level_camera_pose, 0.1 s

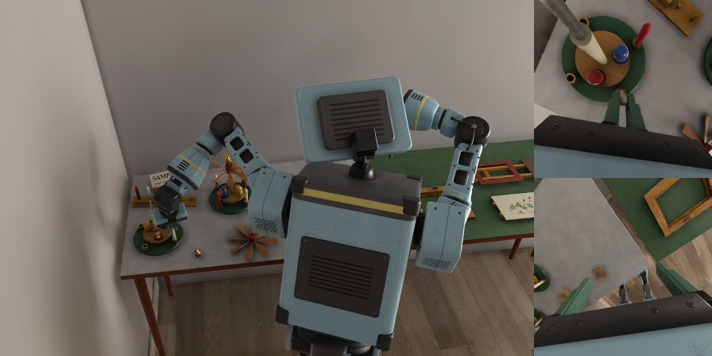R 349 1146 1465, 0 100 0, 95 0 -31, 110. L -389 1376 1325, -10 96 25, 92 -1 38, 11. Base. Camera 1462, -2 65 76, 100 3 0
R587787616500600500595500469110 L403844581490596525592499538011 B500500500

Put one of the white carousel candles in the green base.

L403848582490596525592499538009
